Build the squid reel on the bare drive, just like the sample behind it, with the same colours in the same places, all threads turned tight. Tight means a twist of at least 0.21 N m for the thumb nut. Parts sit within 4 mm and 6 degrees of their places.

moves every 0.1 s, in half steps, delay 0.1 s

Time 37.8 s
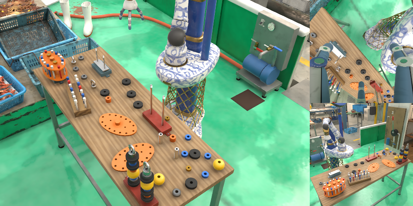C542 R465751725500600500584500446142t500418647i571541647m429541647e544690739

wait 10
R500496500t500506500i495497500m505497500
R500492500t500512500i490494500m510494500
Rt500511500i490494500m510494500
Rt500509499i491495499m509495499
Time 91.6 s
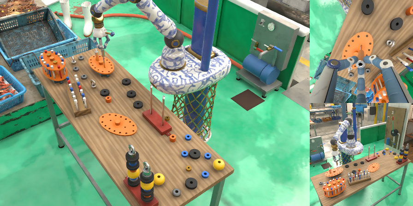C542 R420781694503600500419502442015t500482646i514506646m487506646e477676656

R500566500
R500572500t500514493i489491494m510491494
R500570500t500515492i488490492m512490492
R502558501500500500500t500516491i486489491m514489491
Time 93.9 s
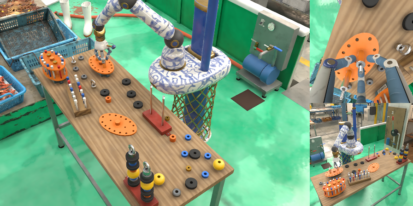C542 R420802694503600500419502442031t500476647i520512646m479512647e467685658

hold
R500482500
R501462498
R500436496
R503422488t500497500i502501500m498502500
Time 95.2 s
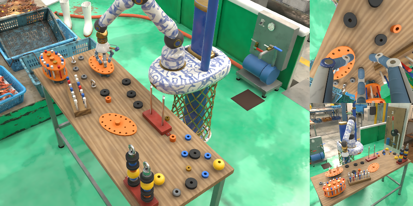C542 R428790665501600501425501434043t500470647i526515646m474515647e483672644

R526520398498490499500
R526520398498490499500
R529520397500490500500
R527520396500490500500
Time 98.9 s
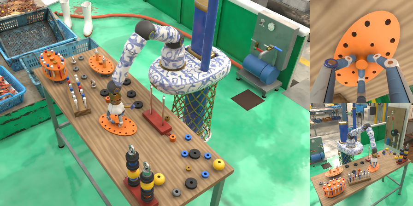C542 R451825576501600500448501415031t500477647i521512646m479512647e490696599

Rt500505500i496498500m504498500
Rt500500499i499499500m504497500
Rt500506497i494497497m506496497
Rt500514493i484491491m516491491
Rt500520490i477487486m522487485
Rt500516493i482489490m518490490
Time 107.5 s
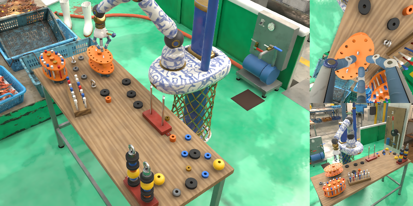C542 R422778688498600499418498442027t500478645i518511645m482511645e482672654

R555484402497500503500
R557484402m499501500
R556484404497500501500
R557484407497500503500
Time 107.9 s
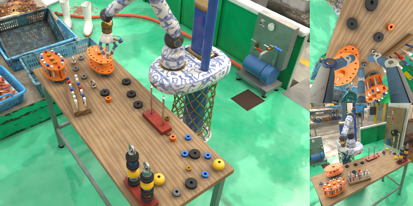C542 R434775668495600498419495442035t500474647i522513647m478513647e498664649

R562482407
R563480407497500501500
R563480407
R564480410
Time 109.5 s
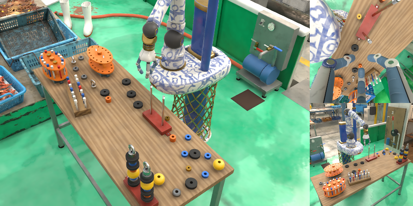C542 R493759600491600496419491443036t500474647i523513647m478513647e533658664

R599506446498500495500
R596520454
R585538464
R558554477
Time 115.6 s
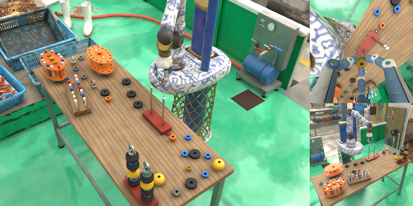C542 R511759590500600498425499434022t500482646i517509646m484510646e534658657

R404502557502466501500
R405510564501466503500
R408514567501466503500
R407516569501466503500
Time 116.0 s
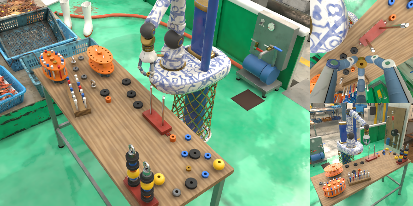C542 R492760603501600500443500418022t500482646i517510646m483509646e533658659

R409516570501466503500
R412518573500466504500
R415518577500466504500
R419520578501466503500
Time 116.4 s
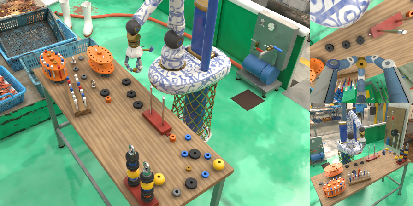C542 R474763617501600499465499406022t500482646i517510646m483509647e529657658

R420520581501466503500
R423520584501466503500m513493493
R426520586501466503500
R426522586503466503500i488492493
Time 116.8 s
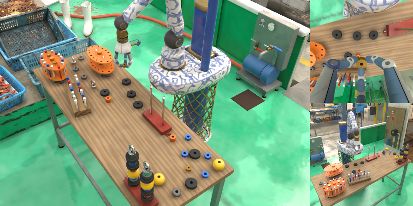C542 R458767634501600499489499401022t500482646i517510646m483509646e521658655

R427522589503468503500
R429520591503468503500
R432520593501466503500
R435520592502466501500
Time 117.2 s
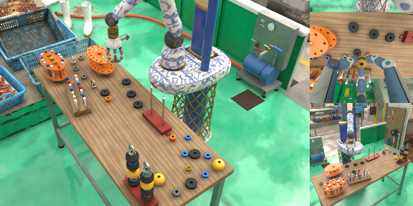C542 R444771652501600499512499401022t500482646i517509646m483510646e510660653

R436518594502466501500
R435518596501466503500
R438518595501466503500
R440518596503466503500
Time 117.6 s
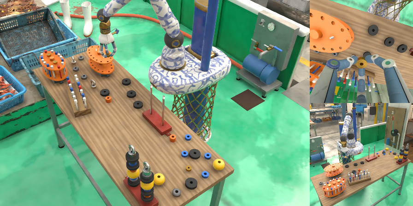C542 R431775671501600499536498407022t500482646i517509646m483510646e495664655

R441516597501466503500i486494494e437534530
R441516597501466503500
R443516598502466501500
R443516598502466501500
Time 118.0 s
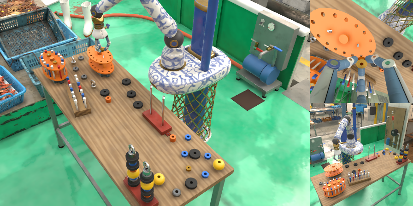C542 R419778690501600499558498418022t500482646i517510646m483510646e482671662

R445518594501468503500
R451520585501470503500e462548564
R465526561501478503500e475540559
R478528536501488503500e487528545
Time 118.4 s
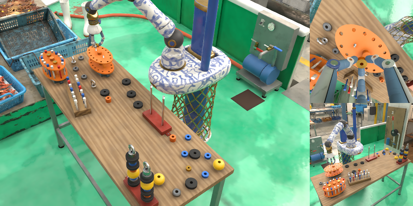C542 R409782709502600499574498433022t500482646i517510646m483510646e472681674

R490520513e495514526
Re502504516
hold
R500500500
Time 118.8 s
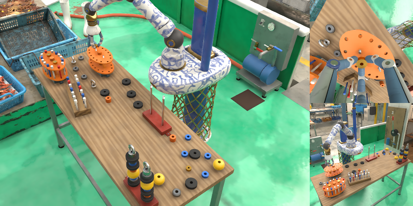C542 R407785711501600499576499435022t500482646i517510646m483510646e470685680

R500500500
hold
hold
R499506508501500498500e497508516
R496514516e494516524
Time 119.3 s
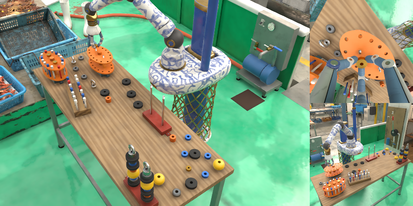C542 R407785712500600500576499435022t500482646i517510646m483510646e471685681

R495518517499500497500e492518523
R497518512499498497500i486493493m512491494e491516516
Re495510511
hold
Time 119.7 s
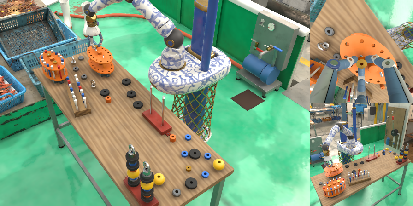C542 R406789715503600500577498436022t500482646i517510646m483509646e469689685

hold
hold
R500500500500502500500
R500502500500510500500
R500506500500520500500
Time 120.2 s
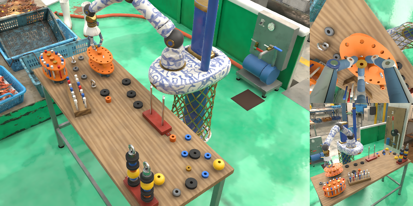C542 R406789715503600500577498436022t500482646i517510646m483509646e469689685

R500508500500528500500
R500508500502532501500
R500508500502534501500
R500510500501532503500i488492493m513493493
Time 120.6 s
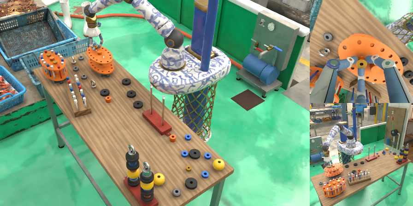C542 R406791715502600500564498423022t500482646i517510646m483509646e468690685

R500510500501530503500
R500506500501524503500
R500502500501514503500
hold
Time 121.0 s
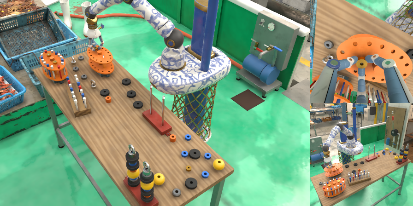C542 R406793715501600500546500411022t500482646i518509646m484510646e468690683

Ri486494493m511491494
hold
R500500500500508500500
R499500502500546500500
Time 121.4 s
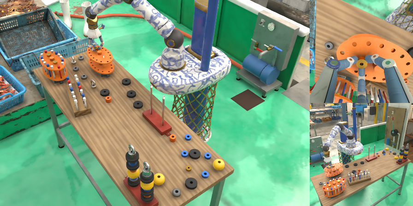C542 R406793715500600500544500410022t500482646i518509646m484510646e468689683

R499500502500588500500
R499500502500610500500
R501500503500614500500
R499500502500614500500
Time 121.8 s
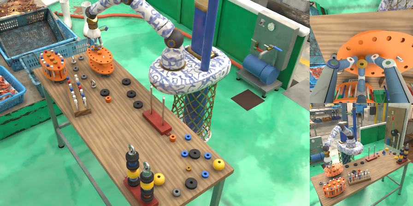C542 R406793715500600500493500400022t500482646i518509646m484510646e466690680

R499500502500616500500t500509496i485494493m510490494
R500500500500616500500
R500500500500616500500e482510466
R501500503500614500500
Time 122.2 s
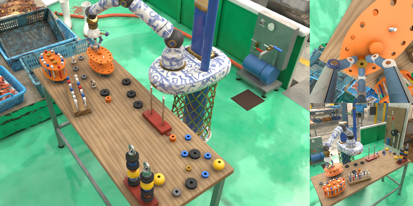C542 R406793715500600500422500437022t500482646i518509646m484510646e464691674

R499500502500614500500
R501500503500616500500
R499500502500616500500
R500500500500614500500
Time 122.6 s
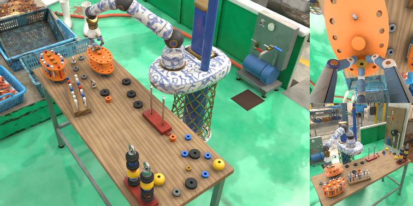C542 R406793715500600500401500515022t500481646i518509646m484509646e461693668

R502500501500614500500e485518470
R501500503500616500500i486495494
R500500500502616501500
R500500500502614501500
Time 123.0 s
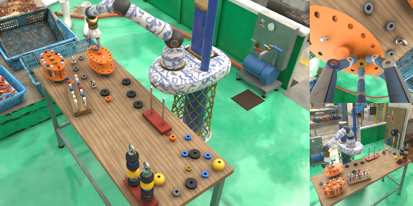C542 R406793715501600500445501583022t500481646i517509646m484509646e458697662

R500498500500614500500
R500498500499616502500
R500500500499616502500e487524475
R500500500500614500500
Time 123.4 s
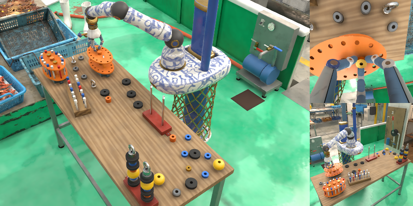C542 R406793714500600500524500597022t500481646i517509646m483508646e455700658

R500498500500614500500
R500498500502614501500
R498500499502616501500
R497500501500616500500e488530482
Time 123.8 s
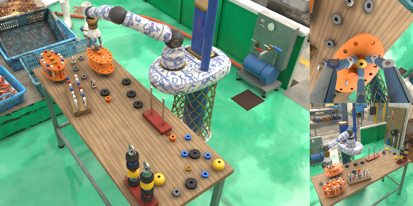C542 R406793715500600500588500548022t500481646i517509646m483508646e453705653

R497498501499608502500t500508497i491495496m509494496
R498498499500568500500t500502499i497498499m503498499
R500500500t500499500i500499500m500499500
R500500500500502500500t500498500i501500500m499500500
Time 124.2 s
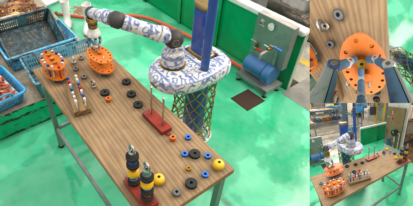C542 R406793715501600500598499480023t500482646i517510646m482510646e451710650

R500500500500490500500t500497500i501501499m498500499
R500498500500452500500i501501499
R500496500500412500500t500498500i501501499
R502496501500390500500m499500500
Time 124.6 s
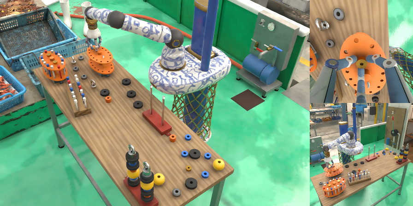C542 R406793715501600500600499492028t500478646i519511646m480510646e451709651

R501496503500386500500e509478515
R500496500500384500500
R500494500501386498500
R502496501501386498500
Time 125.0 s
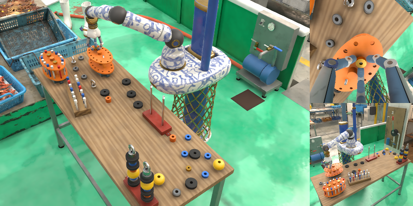C542 R406792715500600500575500566029t500477646i520511646m479510646e453704654

R502498501500386500500t500499500i501500501m500501500
R500498500500386500500
R500498500500384500500e511484520
R500498500501384498500m500501500
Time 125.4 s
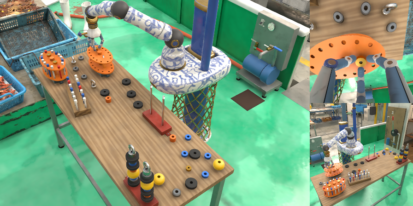C542 R406792715500600500502500600030t500477646i520512646m480511646e456698659

R500500500501386498500
R500500500498386499500
R500500500498386499500
R500500500500386500500
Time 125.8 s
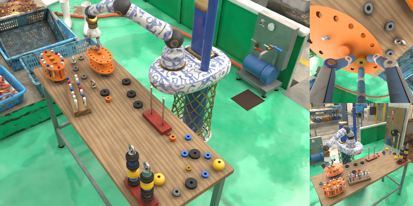C542 R406792715500600500428500569031t500477646i521512647m480511646e459695664

R500498500500386500500
R502498501500386500500
R502500501500386500500
R500500500500386500500e508492521
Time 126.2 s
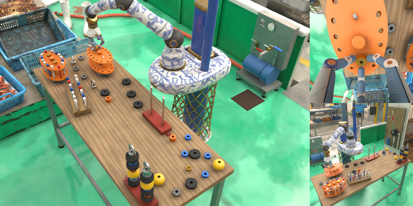C542 R406791715500600500400500493031t500477646i521511647m480512646e462692670

R500500500500386500500
R501500498500386500500
R500500500500386500500
R500500500500386500500
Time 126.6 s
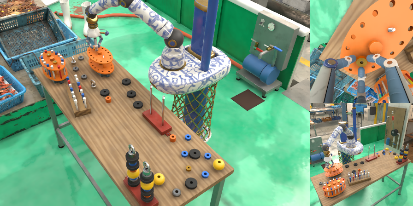C542 R406792715500600500437500422031t500476646i521511647m480512646e464690675

R500502500500386500500
R501504498500386500500
R500504500500386500500
R500504500500386500500
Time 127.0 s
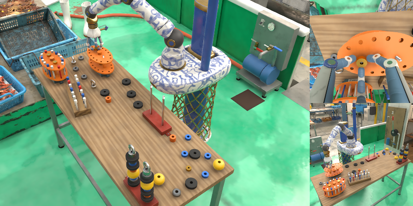C542 R406792715501600500514500401031t500476646i521511647m480512646e467689681

R500502500500394500500t500502500i498499500m502499500
R501502498499430502500t500505500i496498500m503498500
R501500498499470502500i496498500
Rt500505500i496498500m503498500
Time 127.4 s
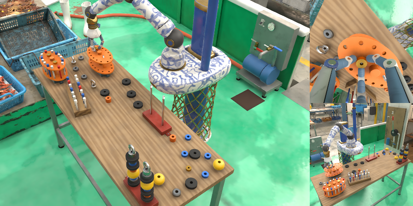C542 R406793715501600500575499434028t500478646i519511647m481511646e469689686

Rt500501500i499500500m500501500
R500500500t500504498i494497497m505498498
Rt500508496i489494494m510494495
R500500500500508500500i490494495
R500498500500546500500i491494496m509495496
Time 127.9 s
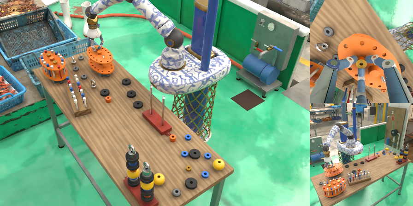C542 R406793715500600500577500436023t500481646i517510646m482510646e470689687

R500498500500588500500
R500498500501612498500i490495495m509494495
R500498500501616498500t500509496i488494494m510493495
R500498500500616500500t500510495i486494493m511492494
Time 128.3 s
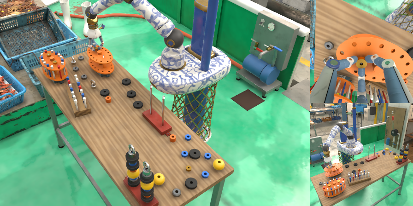C542 R406793715500600500535500406022t500481646i517509646m483510646e468689683

R500498500500614500500
R500498500500614500500m511491494
R500498500500614500500
R500498500500616500500
